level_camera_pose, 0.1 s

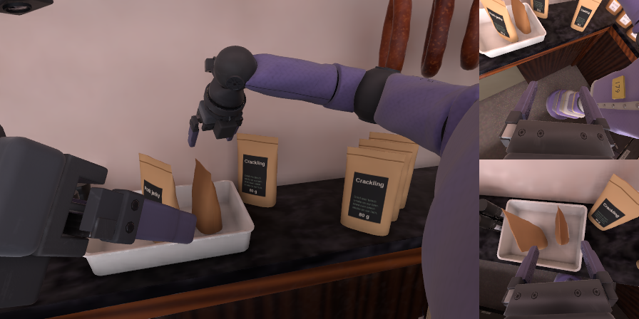R -59 167 560, -29 76 58, 89 0 45, 68. L -74 101 161, 37 61 70, 92 -11 -39, 68. Camera 406, -1 36 93, 100 2 0
R485542390471576558589500545068 L482525290537561570592489461068

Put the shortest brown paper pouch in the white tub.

R488536385471577558590500545068
